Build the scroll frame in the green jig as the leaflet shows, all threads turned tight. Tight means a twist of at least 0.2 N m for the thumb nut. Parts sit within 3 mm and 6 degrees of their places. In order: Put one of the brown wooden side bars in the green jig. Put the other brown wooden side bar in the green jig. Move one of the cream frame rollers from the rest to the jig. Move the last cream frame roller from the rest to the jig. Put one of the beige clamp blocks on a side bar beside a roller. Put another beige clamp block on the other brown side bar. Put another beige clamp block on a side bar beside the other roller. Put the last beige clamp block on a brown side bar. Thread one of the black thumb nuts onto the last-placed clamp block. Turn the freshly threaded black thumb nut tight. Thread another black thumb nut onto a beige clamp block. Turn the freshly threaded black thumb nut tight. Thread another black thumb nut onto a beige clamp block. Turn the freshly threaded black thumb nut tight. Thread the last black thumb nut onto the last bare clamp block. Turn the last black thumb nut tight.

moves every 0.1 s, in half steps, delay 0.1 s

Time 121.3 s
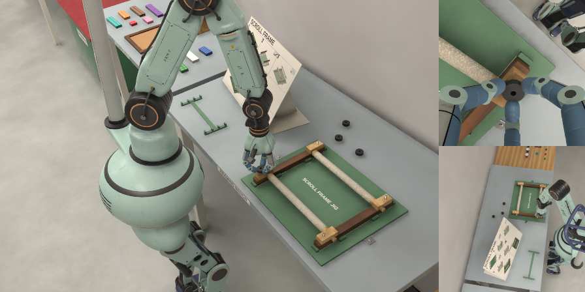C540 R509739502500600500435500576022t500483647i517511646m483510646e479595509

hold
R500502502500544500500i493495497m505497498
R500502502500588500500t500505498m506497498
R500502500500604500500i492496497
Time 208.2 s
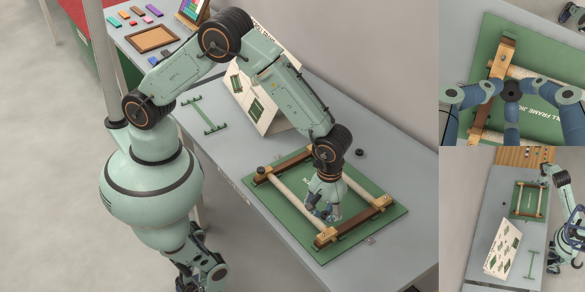C540 R549729443500600501460499592021t500481646i515509646m483509646e493612479

R497524485
R499508496t500506498i494496497m506497498
R500500500
hold
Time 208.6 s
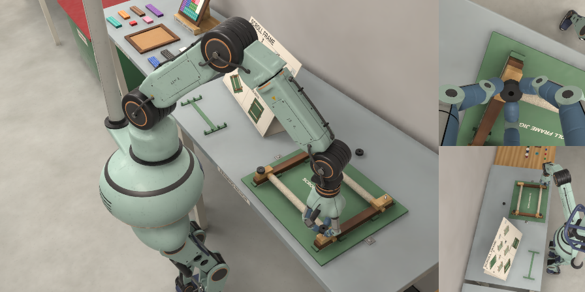C540 R548734438500600500458500591021t500481646i515509646m483509646e495615475

hold
R504504503
R505506505
R505508505500500498500
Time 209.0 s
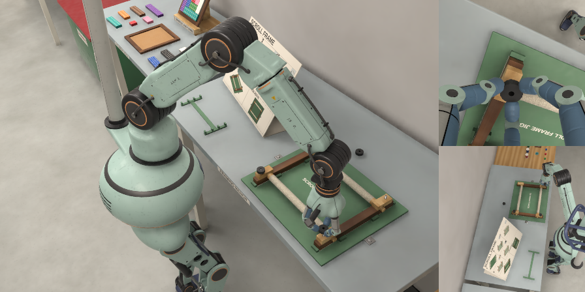C540 R548735438500600500458500591021t500481646i516509646m483510646e495615475

R504504503
R502502500
R500504500
R500508500
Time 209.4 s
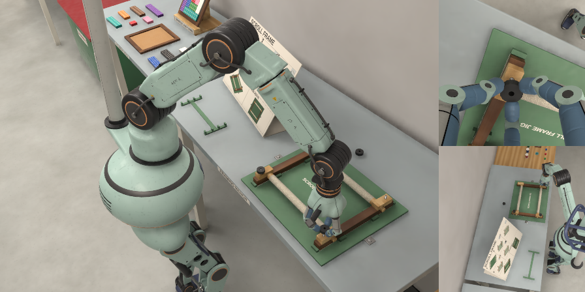C540 R549735439500600500458500591021t500481646i516509646m483510646e495616475

R500510500
R500510500
R500510500
R500510500
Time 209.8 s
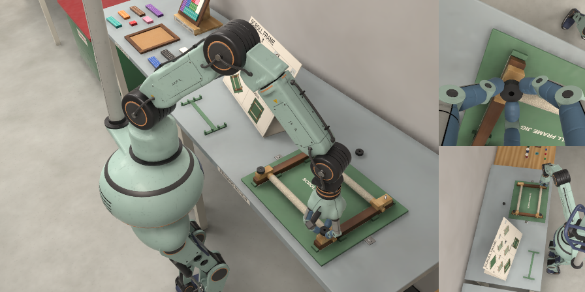C540 R549737439500600500458500591021t500481646i516509646m484510646e496617475

hold
hold
hold
R500502500500544500500
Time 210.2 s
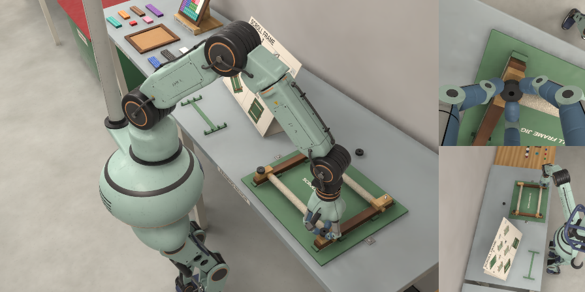C540 R549739439501600500458500591021t500481646i516509646m484510646e497618475

R500502500500588500500
R500500500500604500500
R500500500500606500500
R500502500502606500500i493497497m505495498
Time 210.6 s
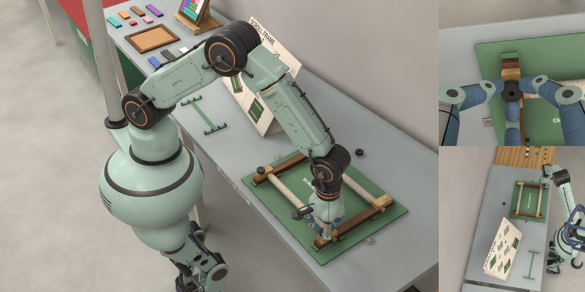C540 R549739439500600500518500598021t500482646i516508646m484510646e497617475

R500502500502606500500
R500500500500608500500
R500502500500606500500
R500502500500606500500
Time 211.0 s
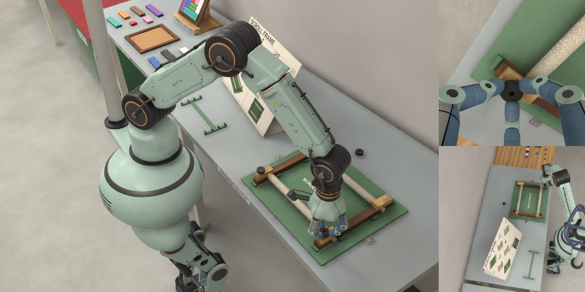C540 R549739439500600500582500557021t500482646i516509646m484510646e497618475

R500502500500608500500
R500502500500606500500
R500502500502606500500
R500502500502606500500
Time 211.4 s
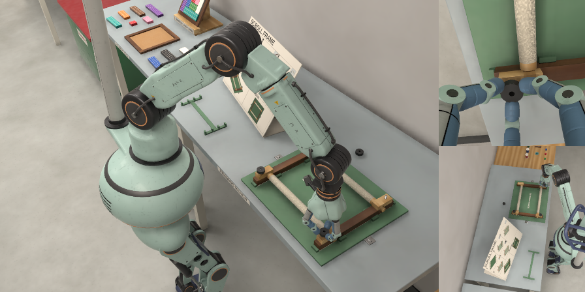C540 R549739439500600500598500481021t500482646i516509646m484510646e497618475

R500502500500606500500
R498502500500606500500
R498502500500606500500i493498497
R500502500500606500500
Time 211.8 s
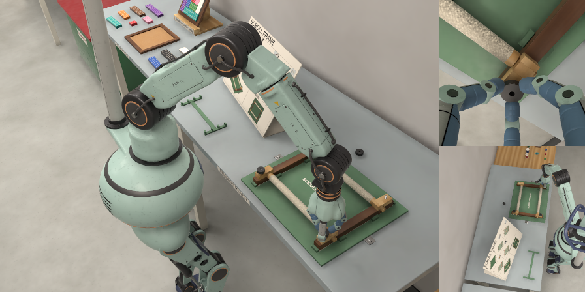C540 R549739439500600500555500417021t500482646i516509646m484510646e497618475

R500502500500604500500
R500502500500606498500
R500502500500608498500
R500502500500608500500
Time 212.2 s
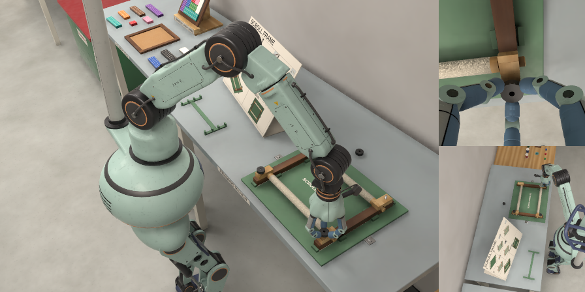C540 R549739439501600500481500402021t500482646i516509646m484510646e497618475

R500502500500608500500
R500502500500606500500
R500502500500604500500
R500502500500606500500
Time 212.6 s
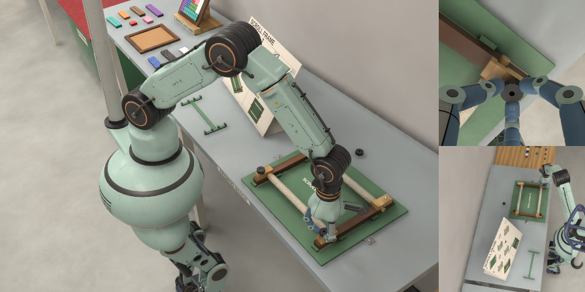C540 R549739438500600500416500445021t500482646i516509646m484510646e497618475

R500502502500608500500
R500502502500606500500
R500502500500598500500
R500502500500562500500
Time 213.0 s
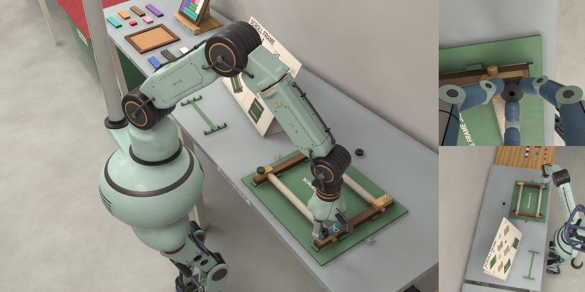C540 R549739439500600500402500521021t500482646i516509646m484510646e497618475

R500502500500522500500
R500502502500504500500
hold
hold
